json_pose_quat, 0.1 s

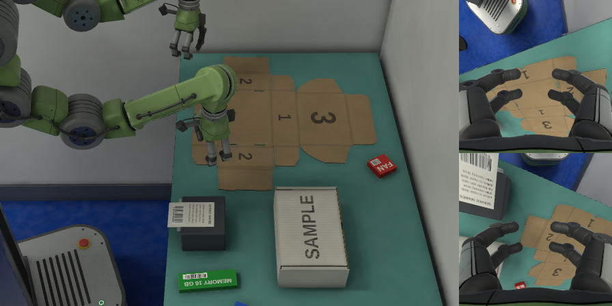R 506 -243 176, -1 16 -99, 3 99 16, 45, tips 18 -32 133, 18 30 130, -18 30 130, -18 -30 130. L 580 143 169, -10 -12 -99, 67 72 -16, 45, tips 18 32 134, 18 -29 130, -18 -29 130, -18 29 130. Base. Camera 144 -1282 1355, 25 63 -74, 93 -37 0
{"right": {"position": [0.506, -0.243, 0.176], "rotation": [0.005, -0.013, -0.997, -0.081], "gripper": 0.045, "thumb": [0.018, -0.032, 0.133], "index": [0.018, 0.030, 0.130], "middle": [-0.018, 0.030, 0.130], "ring": [-0.018, -0.030, 0.130]}, "left": {"position": [0.580, 0.143, 0.169], "rotation": [0.025, -0.365, -0.927, 0.076], "gripper": 0.045, "thumb": [0.018, 0.032, 0.134], "index": [0.018, -0.029, 0.130], "middle": [-0.018, -0.029, 0.130], "ring": [-0.018, 0.029, 0.130]}, "base": [0.000, 0.000, 0.000]}

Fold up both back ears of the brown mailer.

{"right": {"position": [0.546, -0.215, 0.173], "rotation": [-0.001, -0.017, -0.995, -0.094], "gripper": 0.046, "thumb": [0.018, -0.032, 0.131], "index": [0.018, 0.031, 0.130], "middle": [-0.018, 0.031, 0.130], "ring": [-0.018, -0.032, 0.130]}, "left": {"position": [0.587, 0.156, 0.169], "rotation": [0.014, -0.200, -0.975, 0.092], "gripper": 0.046, "thumb": [0.018, 0.031, 0.131], "index": [0.018, -0.031, 0.130], "middle": [-0.018, -0.031, 0.130], "ring": [-0.018, 0.031, 0.130]}}
